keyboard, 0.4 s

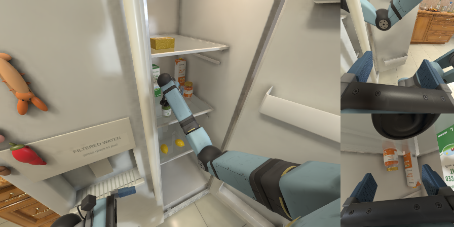R 22 365 724, 27 64 72, -94 0 35, 94. L -110 462 140, 95 7 31, 30 10 -95, 94. Camera 503, 0 60 80, 100 0 0

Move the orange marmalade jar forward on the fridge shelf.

R> d41 f3 w75 i1 e11
